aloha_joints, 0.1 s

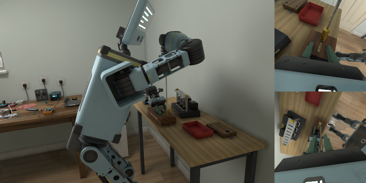R joints 135 11 -77 101 114 -102 -31, 367 14 344, -1 0 -100, -81 -59 1, 22. L joints 90 57 -98 132 -119 25 0, 362 62 71, 16 -79 -59, -98 -20 0, 45. Torso joints 425. Base. Camera -84 -1029 506, 23 95 -23, 97 -25 -6
[1.573, 0.990, -1.703, 2.296, -2.082, 0.435, 0.001, 0.41, 2.353, 0.188, -1.350, 1.765, 1.985, -1.772, -0.547, 0.20, 0.425, 0.000, 0.000, 0.000]

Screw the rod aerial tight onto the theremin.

[1.570, 0.985, -1.705, 2.290, -2.092, 0.450, 0.007, 0.41, 2.296, 0.176, -1.286, 1.765, 1.946, -1.826, -1.043, 0.20, 0.425, 0.000, 0.000, 0.000]
